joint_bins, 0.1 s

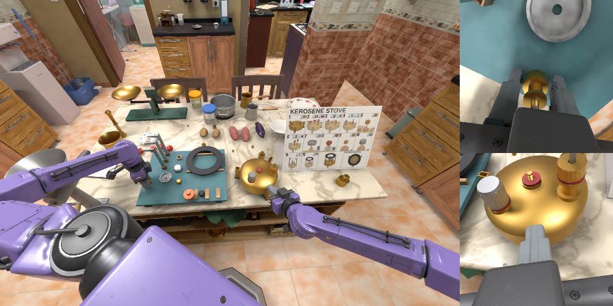R joints 84 28 61 110 -11 38 -97, 489 70 94, 55 66 -52, 77 -64 1, 0. L joints 87 118 67 113 -77 -78 -16, 260 560 51, 0 0 -100, -57 -82 0, 37. Torso joints 769. Base. Head 31 49. Camera 114 39 703, 56 34 -75, 51 -86 0

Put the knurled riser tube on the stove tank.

128 128 128 128 128 128 128 0 128 127 128 127 129 127 128 51 128 128 128 128 128 128
